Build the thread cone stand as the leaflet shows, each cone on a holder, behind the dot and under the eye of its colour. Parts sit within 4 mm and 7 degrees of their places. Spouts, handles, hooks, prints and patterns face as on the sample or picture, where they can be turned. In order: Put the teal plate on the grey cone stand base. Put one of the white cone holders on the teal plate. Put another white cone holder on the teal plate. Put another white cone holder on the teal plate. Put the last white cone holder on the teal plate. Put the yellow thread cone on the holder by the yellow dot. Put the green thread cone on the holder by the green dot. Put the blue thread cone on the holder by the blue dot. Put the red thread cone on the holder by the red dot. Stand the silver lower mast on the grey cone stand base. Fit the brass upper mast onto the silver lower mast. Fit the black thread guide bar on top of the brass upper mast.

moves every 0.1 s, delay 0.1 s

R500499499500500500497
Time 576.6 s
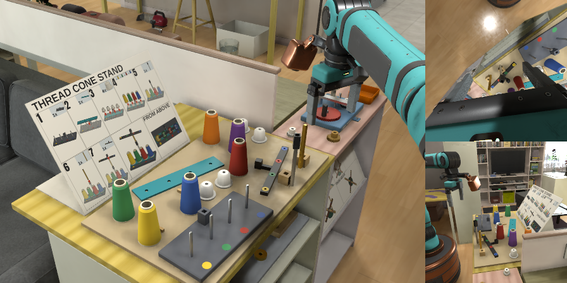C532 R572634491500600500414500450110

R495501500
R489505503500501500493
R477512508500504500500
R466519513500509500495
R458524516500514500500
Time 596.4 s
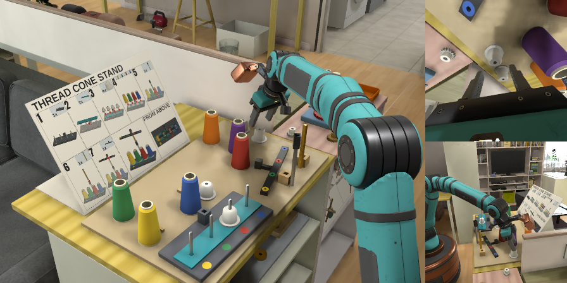C532 R540686574479593530418500442057

R500498498
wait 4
R499498499
hold
hold
R499504498
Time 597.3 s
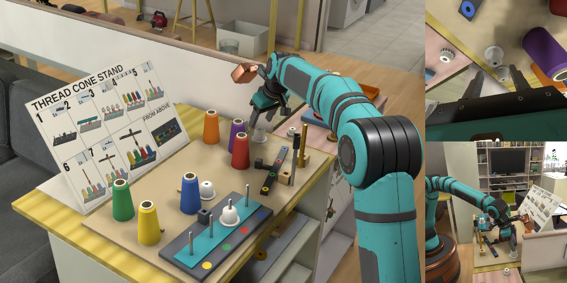C532 R540686574479593531418500442057

R499510498
R499519498
R499524499
R500523499
R500518499
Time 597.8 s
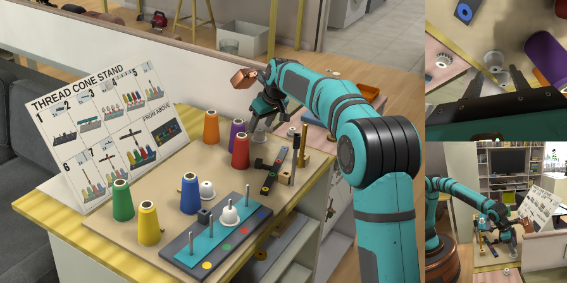C532 R540692574478593531418500442057

R500509499
hold
hold
R500498499500500500460
R500498499500500500460
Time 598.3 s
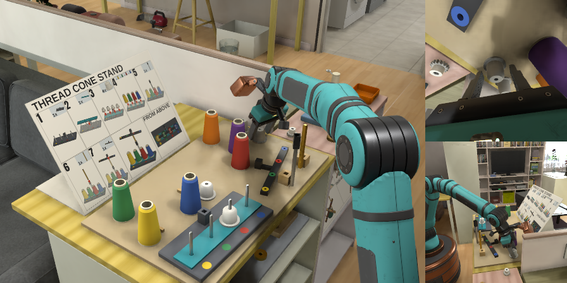C532 R540697574478593531418500442057

R500499499500500500460
R500499499500500500465
R499497499
R499490498
R499480497
R499463494
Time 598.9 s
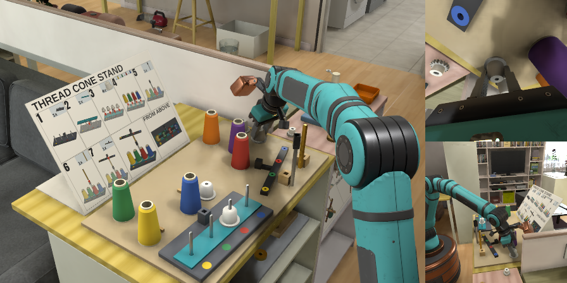C532 R540697574478593530418500442034

R498450488
R496443477
R494444466
R492451455
R491460447
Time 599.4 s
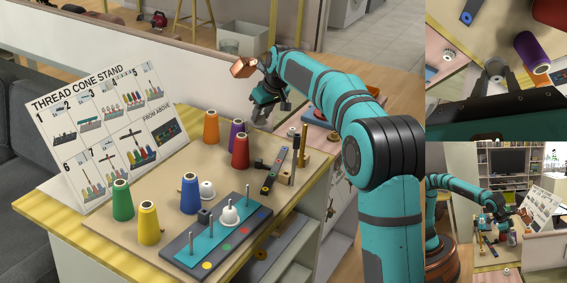C532 R539677568478593531418500442034

R490469440
R489477437
R488484434
R488489433
R488493433
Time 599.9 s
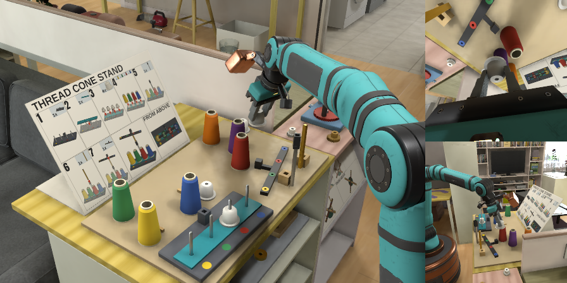C532 R534664542479593531418500442034

R487495432
R488498432
R488500432
R489502433
R488506434
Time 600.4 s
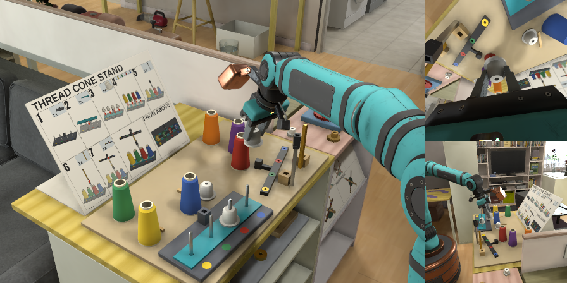C532 R529663513479593531418500442034

R489512439
R491518447
R494521463
R497519480
R499512492
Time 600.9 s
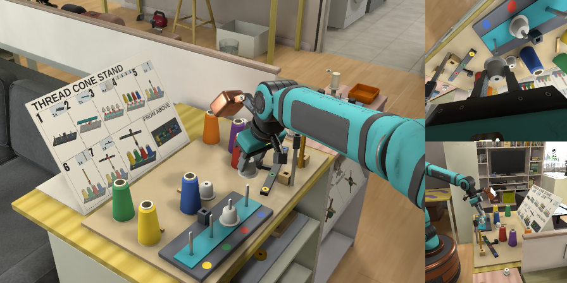C532 R525669487479593531418500442034

hold
hold
R500498499
hold
hold
hold
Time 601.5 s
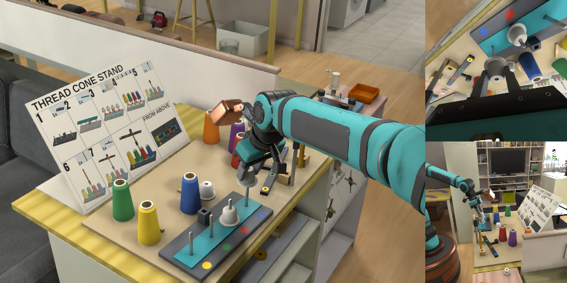C532 R525672486478593530418500442034

hold
R501499500
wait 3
R501503499
R501507499
R501511499
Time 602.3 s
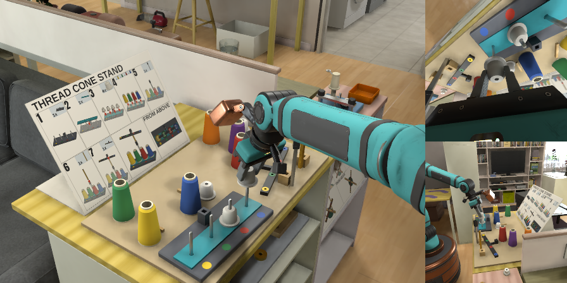C532 R525673486478593531418500442034

R500513499
R500518499
R500525499
R500532499
R500535499
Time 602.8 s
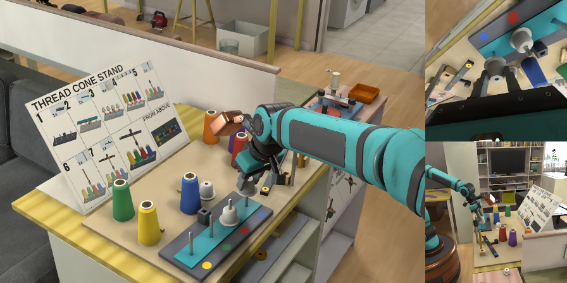C532 R525681486478593531418500442034

R500529499
R501520499
R501509499
hold
hold
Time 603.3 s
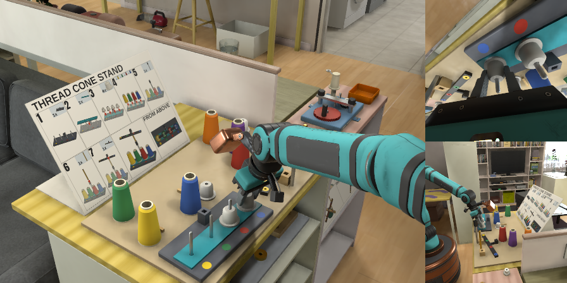C532 R525692486478593531418500442034

hold
R500499499500500500517
hold
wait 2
R500497500
R500490500
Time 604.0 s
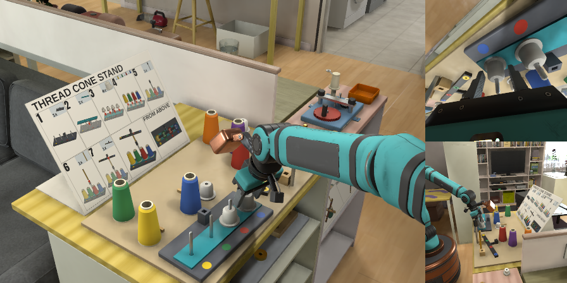C532 R525692486478593530418500442051

R500480500
R501467502
R501458508500500500503
R501457524
R501462541
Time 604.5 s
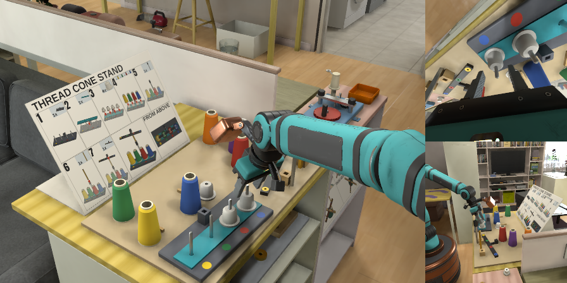C532 R525682487478593530418500442054

R502471556501500501500
R503478563
R502484566
R502488568501500501504
R502492568502500501500
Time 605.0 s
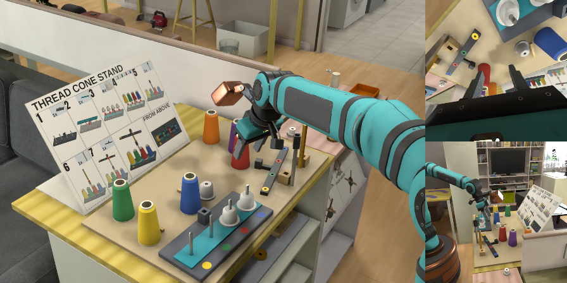C532 R526670510478593531418499442054

R503493568
R502495567
R502497568502500500500
R502500569
R502501568502500501500
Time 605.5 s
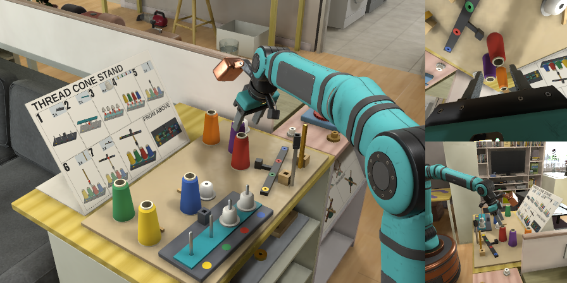C532 R526667541477592532418500442058

R501504567
R502507567
R502513566502500500500
R501520563
R501529553502500501500
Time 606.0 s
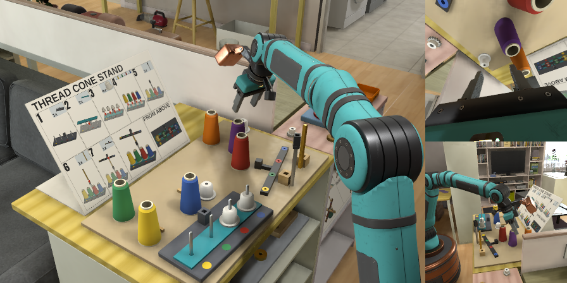C532 R527670571476591533418500442058

R501535541
R501533524
R500526511
R499514502
hold
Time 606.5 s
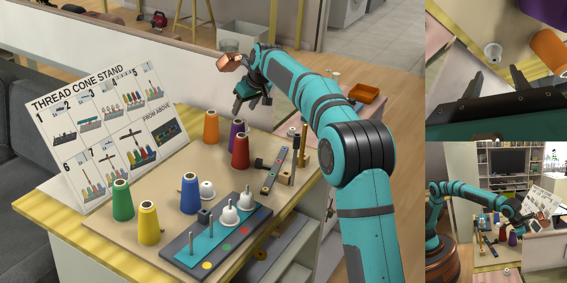C532 R527684589475591534419500442058

hold
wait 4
R499498498
hold
hold
hold
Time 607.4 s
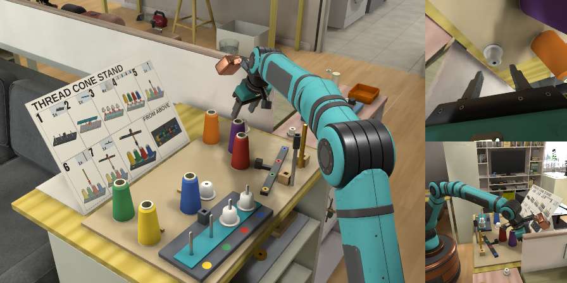C532 R527686589475591535418500442058

R500504499
R500510499
R500519499
R499524499
R499523499
R499518499
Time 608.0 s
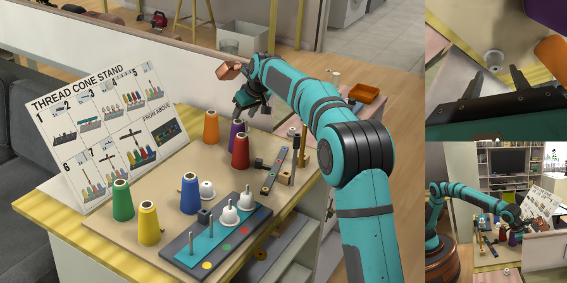C532 R527692589475591534418500442058

R500509498
R500503498
hold
R500498499500500500460
R500498499500500500460
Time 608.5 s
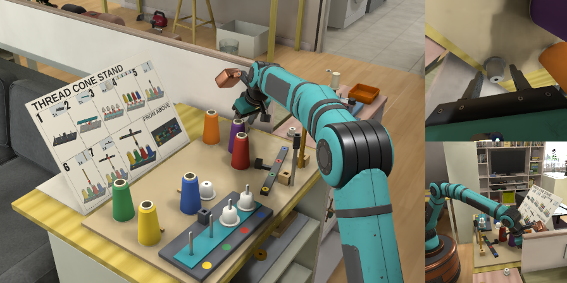C532 R527697589475591535418500442058

R500498499500500500460
R500498499500500500463
R499497499
R499490499
R499480498
R499464494500501500500
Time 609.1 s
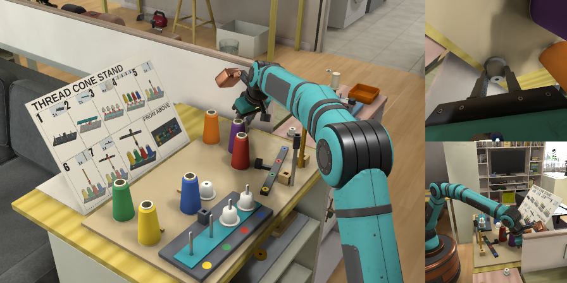C532 R527697589475591534418500442035

R498451488500503500500
R496444478500505500500
R495442468501507500500
R493449458501509500500
R491455450500511499500
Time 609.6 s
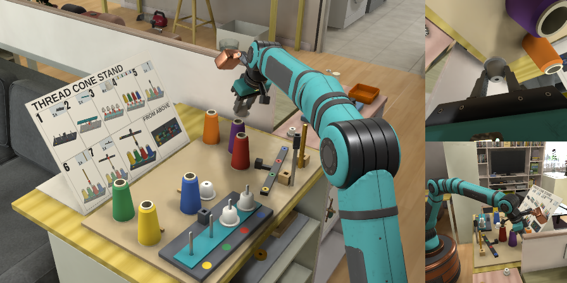C532 R526677583477591536416499446035

R489464444500511499500
R488471440500511499500
R489478438500511500500
R488482436499511500500
R488486435499512500500
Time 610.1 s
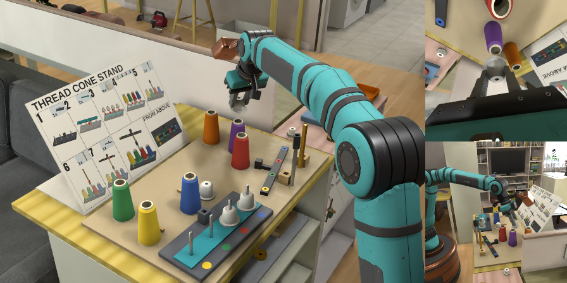C532 R521662559484590540408500461035

R487489434500511500500
R487492433500511500500
R488495433500511500500
R488497434499511500500
R488498434499511500500
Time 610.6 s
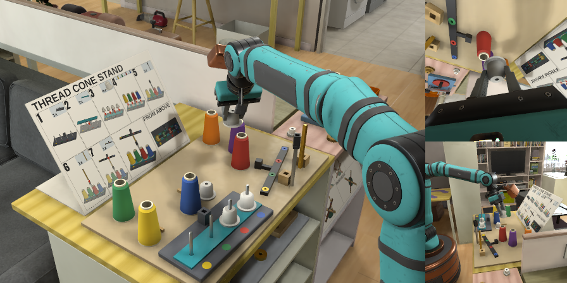C532 R516658530491590542402500478035

R488499434499511500500
R488500433500511500500
R488501433500511500500
R488502433500511500500
R488504434499511500500
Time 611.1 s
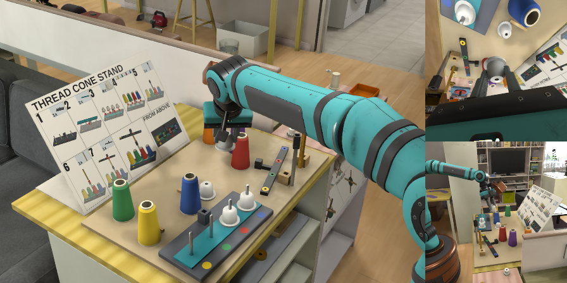C532 R511658500498590543400500495035

R488506435499511500500
R489510435499511500500
R489513436499510500500
R490519442499507500500
R491524451499504500500
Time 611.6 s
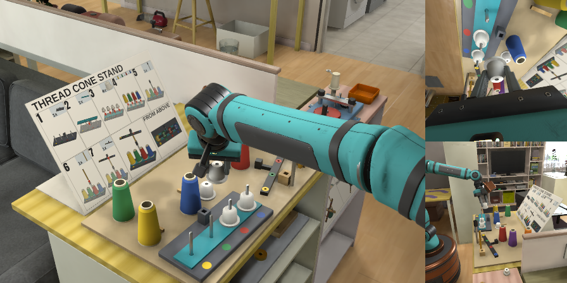C532 R506662471505590543401500513035

R494526467499502500500
R497522482
R499513494
R500506498
hold
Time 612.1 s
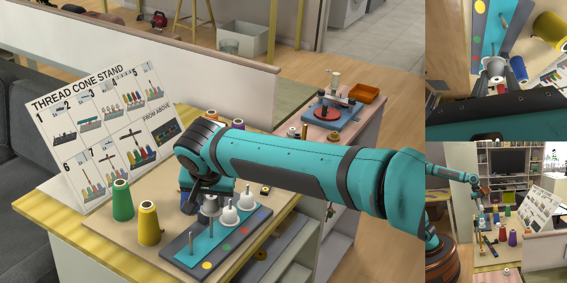C532 R504672458507591542401500517035

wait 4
R501499500
hold
R502499500
R501499500
hold
hold
R501503499
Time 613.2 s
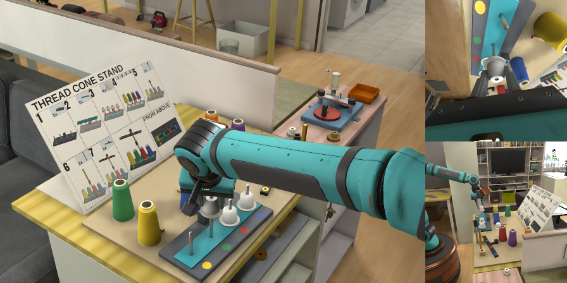C532 R504672458507591541401500517035

R501507499
R501511499
R501512500
R501518500
R501525499
